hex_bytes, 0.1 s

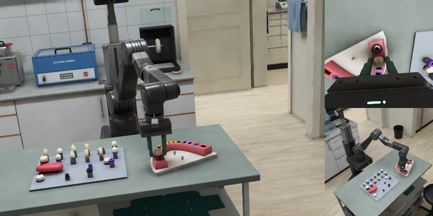R -71 631 1472, 0 100 0, -99 0 -13, 38. Base. Camera 1567, -3 30 95, 100 8 0

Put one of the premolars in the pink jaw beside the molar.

7FB7FF79A800800800A73800800800
